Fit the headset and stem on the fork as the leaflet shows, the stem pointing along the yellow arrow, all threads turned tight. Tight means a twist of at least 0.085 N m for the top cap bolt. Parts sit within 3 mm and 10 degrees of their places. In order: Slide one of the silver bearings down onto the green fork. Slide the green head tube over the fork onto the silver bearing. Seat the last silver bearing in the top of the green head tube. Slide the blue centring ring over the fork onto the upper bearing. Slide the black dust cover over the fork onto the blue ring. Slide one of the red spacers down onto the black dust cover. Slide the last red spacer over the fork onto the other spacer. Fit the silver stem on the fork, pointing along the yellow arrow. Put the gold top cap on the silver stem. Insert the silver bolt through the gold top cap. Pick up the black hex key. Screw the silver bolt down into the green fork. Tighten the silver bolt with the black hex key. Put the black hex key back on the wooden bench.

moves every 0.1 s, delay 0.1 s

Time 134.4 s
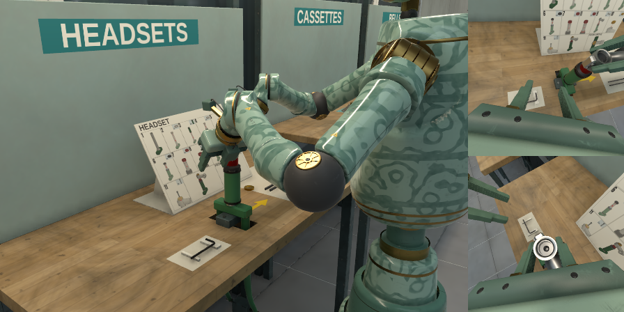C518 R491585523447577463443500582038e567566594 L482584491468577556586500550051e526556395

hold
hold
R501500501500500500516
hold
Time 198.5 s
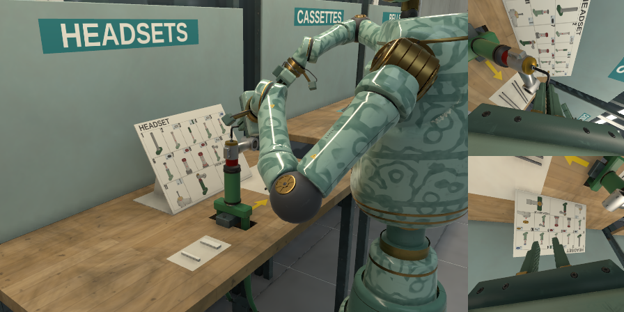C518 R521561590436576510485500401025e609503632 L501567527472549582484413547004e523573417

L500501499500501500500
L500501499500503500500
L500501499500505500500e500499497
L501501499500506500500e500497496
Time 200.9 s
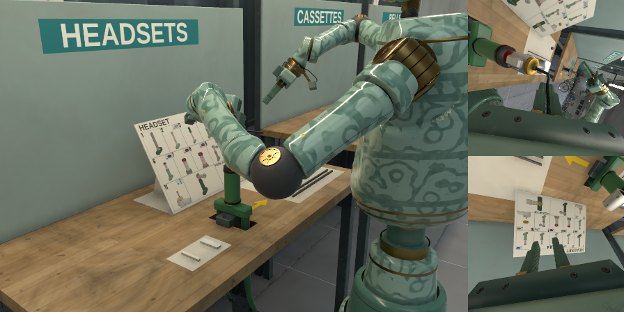C518 R521561591436576510485500401025e609503632 L502568521540549577522413544004e514561418

hold
L499501500500500501500
hold
hold
L500501501498497501500
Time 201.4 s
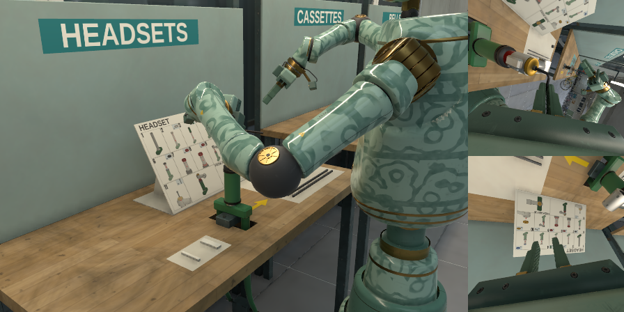C518 R521561590436576510485500401025e609503632 L502568521539550577522413544004e514561418

L501500502497494501500
L501500501498493500500
L501499501500495500500
L501499500500497500500
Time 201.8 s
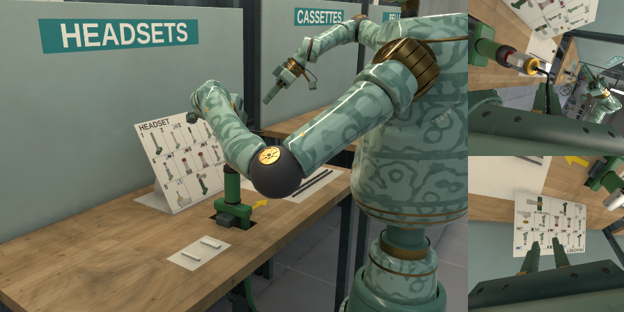C518 R521561591436576510485500401025e609503632 L502568522533552579519414548004e514560416

L501497500
L501497500
L501496499
L500495499
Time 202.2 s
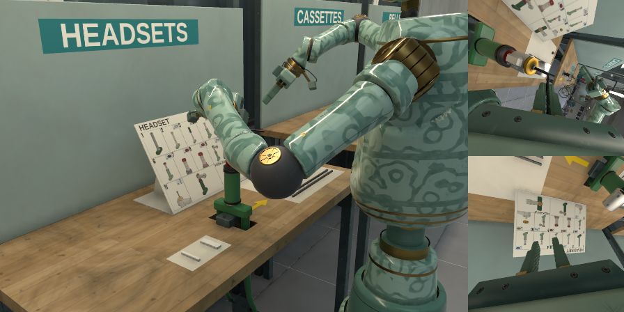C518 R521561590436576510485500401025e609503632 L502567522532552579518415549004e514560416

L500495500
L500497500
L501498500
hold
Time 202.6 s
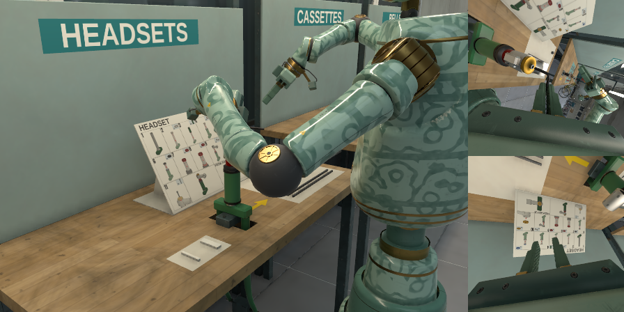C518 R521561590436576510485500401025e609503632 L502566522532552579518415549004e514559416

hold
L500501500500499499500
L500502501501497499500
L501502501501496499500
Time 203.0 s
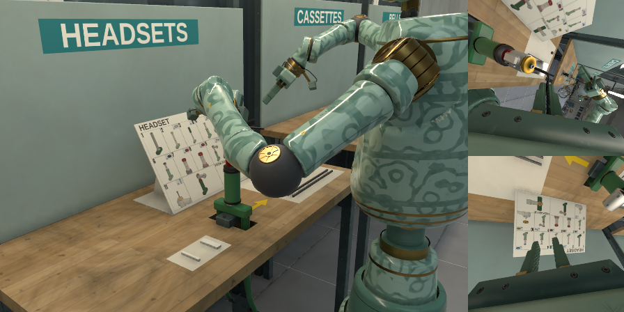C518 R521561591436576510485500401025e609503632 L502566522531551580517414548004e514560415

L501501500501497499500
L500500500500498500500
hold
hold
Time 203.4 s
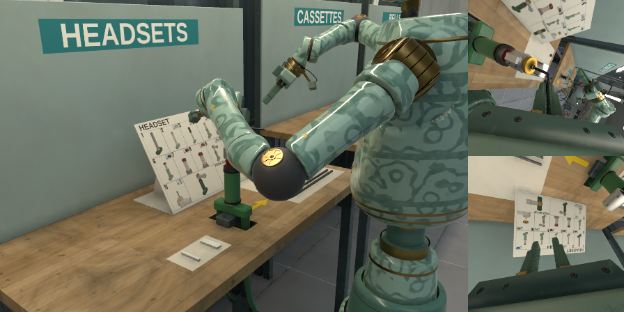C518 R521561590436576510485500401025e609503632 L502567522528551581515414549004e515560415

hold
L501501500
L500501500501500500500
L500501499501501500500
L500501499500503500500
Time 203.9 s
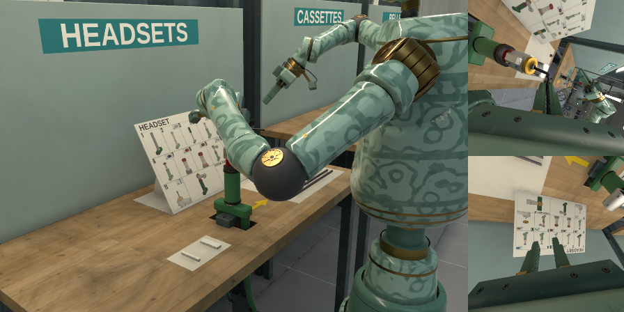C518 R521561590436576510485500401025e609503632 L502567522529550582515413548004e515561415

L500502499500504500500
L500501499500506500500
L500501498500507500500
L500500498500507500500
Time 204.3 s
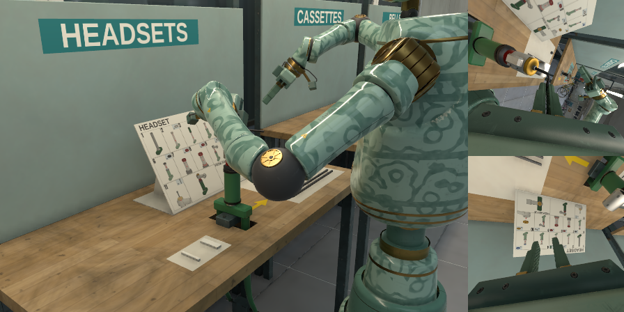C518 R521561590436576510485500401025e609503632 L502568522535550579518413547004e514561417

L500500498500507500500
L500500498500506500500
L501501499500504500500
hold
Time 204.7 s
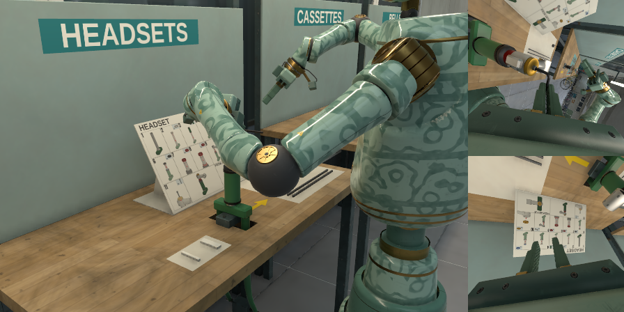C518 R521561591436576510485500401025e609503632 L502568521542549576522413544004e513560419

hold
L500501498499506500500
L499502497499512500500
L498502496499514501500
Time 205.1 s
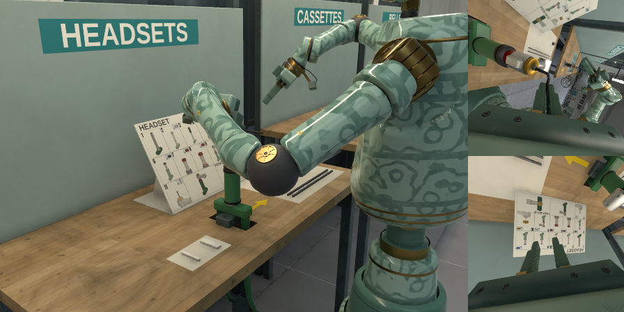C518 R521561591436576510485500401025e609503632 L502568520547549573525413543004e511559421

L498502496499514501500
L498502497499514501500
L497502497499514501500
L497501498499514501500
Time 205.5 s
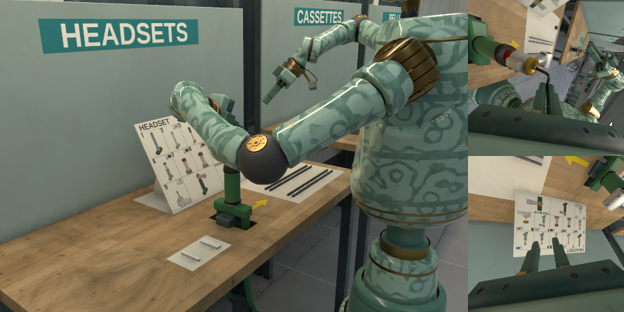C518 R521561590436576510485500401025e609503632 L501568519563549560534413536004e507556429

L497501498500512501500
L497501499500507502500
L498501500500503502500
hold
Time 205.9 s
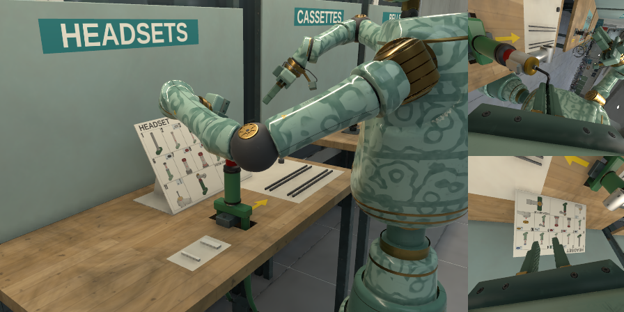C518 R521561590436576510485500401025e609503632 L500568518569550552538413532004e505554433

hold
L501501501497497502500
L502501502494493502500
L502501502495493501500
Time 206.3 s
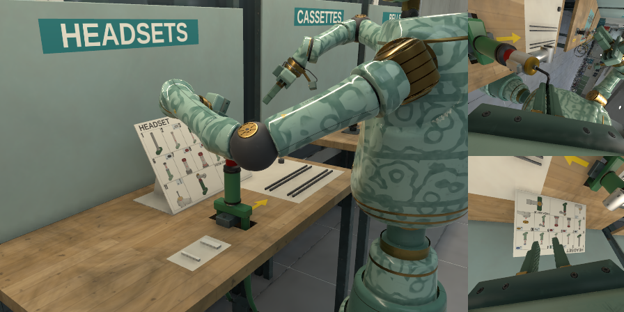C518 R521561590436576510485500401025e609503632 L501568518567553553539415536004e505553432

L501500501498495500500
L501499500499497500500
L501498500
L500497500
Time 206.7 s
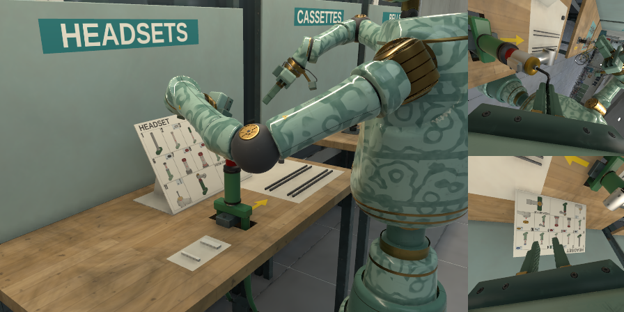C518 R521561591436576510485500401025e609503632 L501568519563554555536416541004e506554430

L500496499
L501495499
L501494500
hold
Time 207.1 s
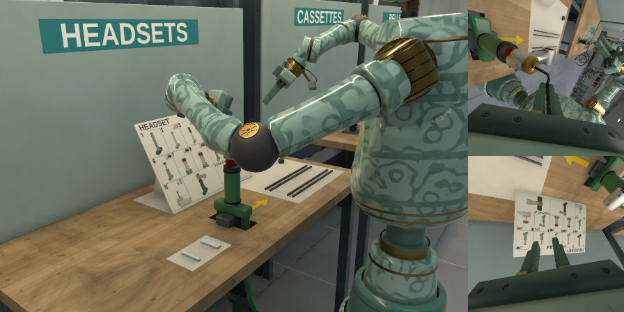C518 R521561590436576510485500401025e609503632 L501567519563555555536417541004e505553430

hold
hold
L500492498499499500500
L501488495496497498500
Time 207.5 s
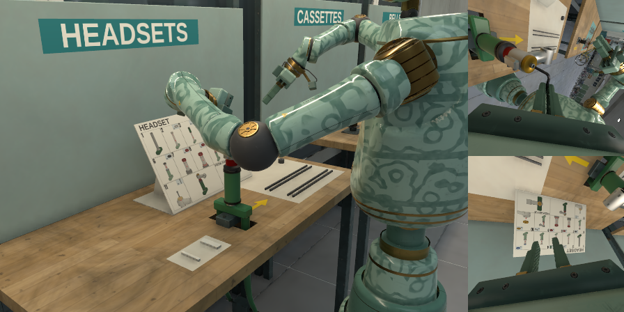C518 R521561590436576510485500401025e609503632 L501565519563555555536417542004e505552430

L501497491484489494500
L500510487471481490500
L500517483466476488500
L500521482464472488500
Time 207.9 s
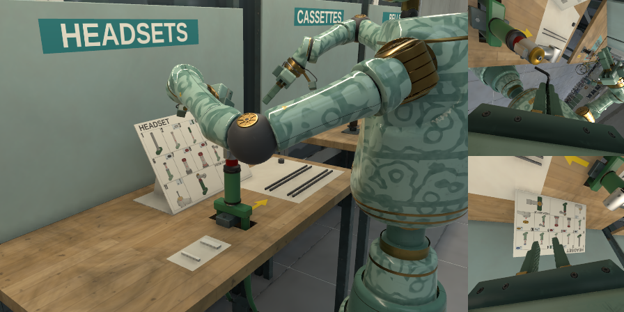C518 R521561590436576510485500401025e609503632 L501567515559563550515431571004e504545425

L500523482465470489500
L499523482467468491500
L498523482469466493500
L497523483470464494500
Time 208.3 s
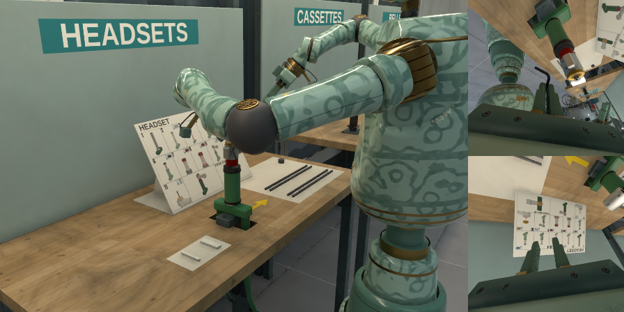C518 R521561590436576510485500401025e609503632 L501577507550577539466476591004e504539419

L497523483472463495500
L496522484474462496500
L495522485476459497500e501488491
L495522486479457499500e501489491
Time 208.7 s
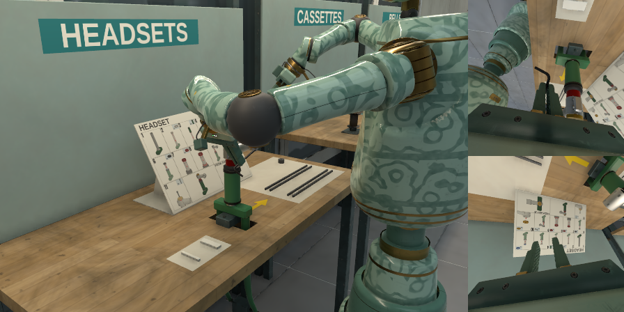C518 R521561590436576510485500401025e609503632 L500589499535589529416517551004e505534415

L494522486481457500500
L493522486483457500500
L493522487486455501500
L492522487490454502500
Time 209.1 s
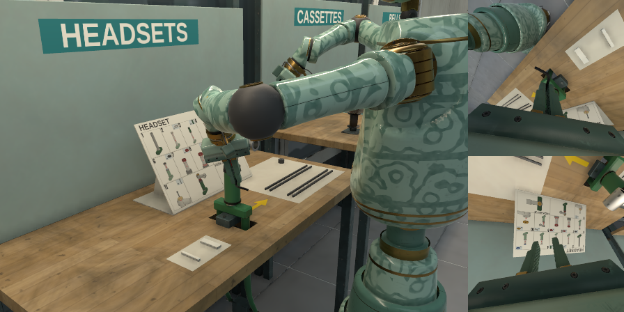C518 R521561590436576510485500401025e609504632 L497598493521595523403523491004e506532412

L491521488494453502500
L491522489497452502500
L490522490500453502500
L489522491502453502500
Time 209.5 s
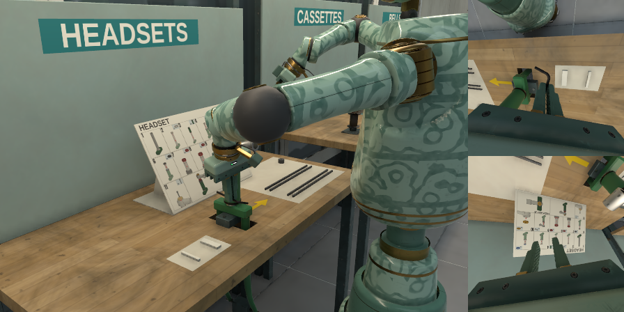C518 R521561590436576510485500401025e609504632 L493609487499598522439517422004e508535408

L488521492505453501500
L487521493508453501500
L486521493511453501500
L485521493513454500500
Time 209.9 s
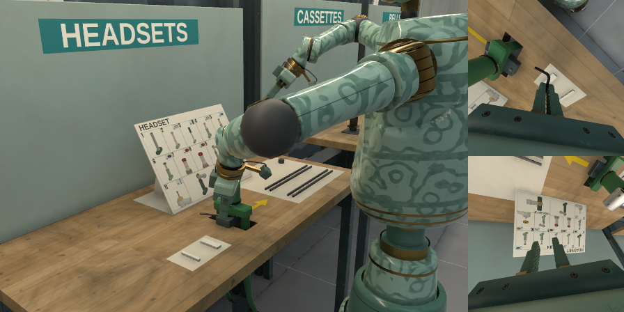C518 R521561590436576510485500401025e609504632 L488618484483596524497524403004e512541404

L484521494516456499500e510516493
L484521496519457498500e511518494
L487518497518463498500e511519495
L490516497515471499500e509517497
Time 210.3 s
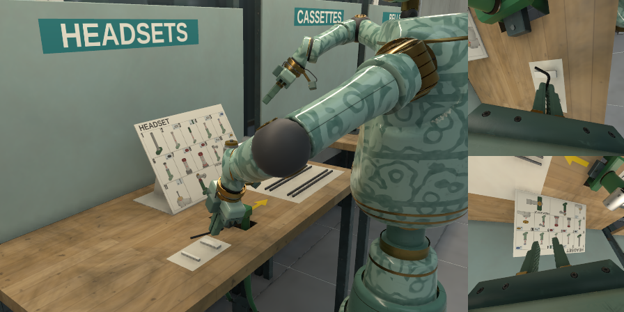C518 R521561590436576510485500401025e609503632 L481627482467590529555544429004e516548402

L493514498508483500500e506513500
L497512499503494500500
L499507499
hold
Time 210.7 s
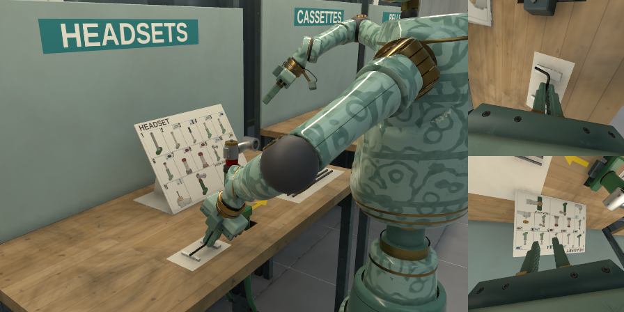C518 R521561590436576510485500401025e609503632 L479633481460586531568551448004e518553402

hold
L500502500498498502500
L500503500496495507500e505514504
L501503500496494509500
